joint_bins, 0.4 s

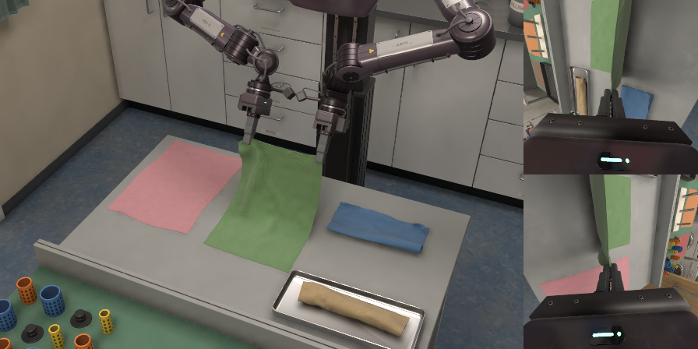R joints 32 41 -67 115 -41 -71 21, 452 -90 1023, 57 0 -82, 82 0 57, 2. L joints 70 42 -105 116 -50 -58 58, 453 115 1023, 57 0 -82, -82 0 -57, 2. Torso joints 944. Base. Camera 1770 570 2069, -71 -33 -62, -42 91 -1

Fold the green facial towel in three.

112 127 134 130 108 128 143 0 115 125 127 129 119 129 138 1 128 128 128 128
